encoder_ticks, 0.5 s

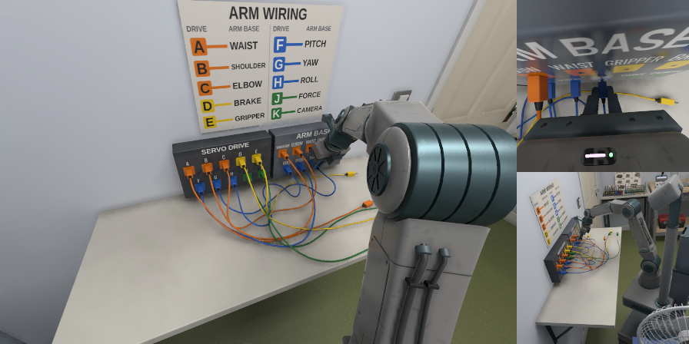R joints -5 15 -11 95 24 48 -44, 629 18 67, 43 22 -88, 45 -89 -1, 15. Torso joints 356. Base. Head 6 36. Camera 9 159 464, 81 9 -58, 11 -99 0
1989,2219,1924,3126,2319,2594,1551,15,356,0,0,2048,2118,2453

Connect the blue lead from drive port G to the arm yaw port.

1984,2238,1926,3103,2318,2591,1564,0,356,0,0,2048,2117,2453
